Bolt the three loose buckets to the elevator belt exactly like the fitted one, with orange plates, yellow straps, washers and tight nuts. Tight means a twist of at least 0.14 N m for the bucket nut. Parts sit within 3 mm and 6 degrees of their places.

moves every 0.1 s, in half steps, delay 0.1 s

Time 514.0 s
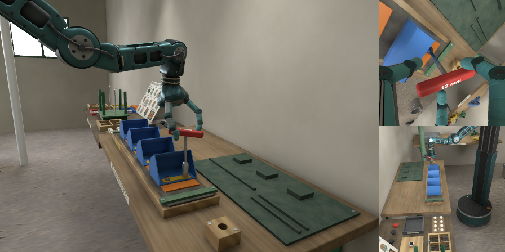C515 R495555428539584462557445439072t500456652i538522652m461523652e432498401

R487498475485392474500
R496486472494392482500
R502476472498392489500
R507476477501392496500
R511482480500392498500
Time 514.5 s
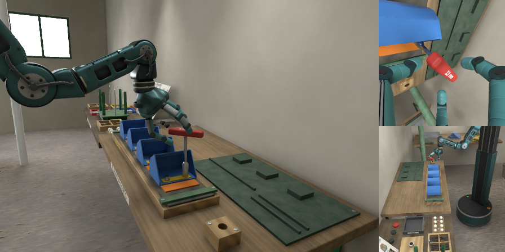C515 R494552422569571515570430514072t500456652i538522652m461523652e414519385

R514486483498390500500
R518492486498392502500
R521496488493390503500
R525496491483388504500
R528494496470388504500
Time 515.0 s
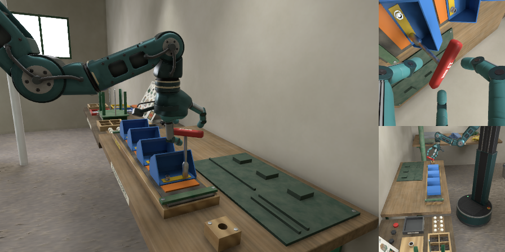C515 R497549419522574564524432569072t500456652i538522652m461523652e425514377

R526490504461388499500
R520498511457388490500
R515520516455390480500
R508536512470426481500
R494530499502508500500
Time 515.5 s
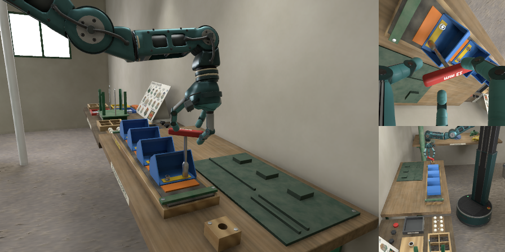C515 R503551420476593529441463572072t500456652i538522652m461523652e445490389

R482518488529580515500
R479514485542608516500
R476512490543612510500
R471508500538612503500
R469506509528610496500
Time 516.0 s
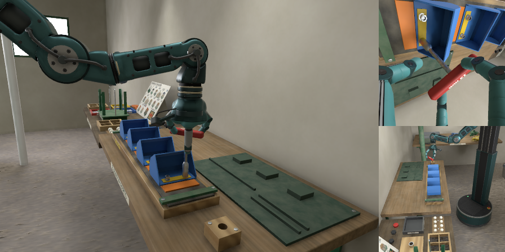C515 R499556419506578562507438578072t500456652i538522652m461523652e436505380

R472504516515610495500m501499500
R480502518507608497500
R485502519502610498500
R491500521500610500500
R497500522500610502500
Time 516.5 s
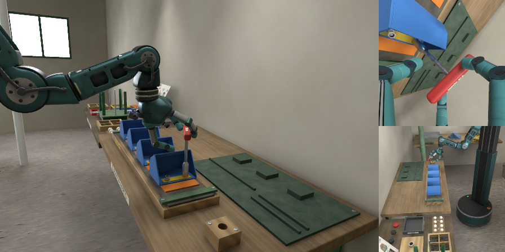C515 R494556423566571524567430524072t500456652i538522652m461522652e413520382

R499500524501608504500
R502496525504610511500
R509494525508612520500
R515492522516614528500
R517490516528612531500
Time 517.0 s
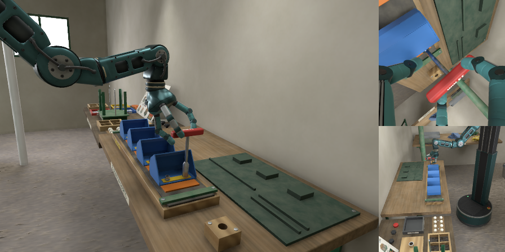C515 R495555428547580463562441449072t500456652i538522652m461522652e427503400

R521488509539610527500
R520488503543606520500
R507496497519544508500
R487506495483456494500
R475512494465404482500
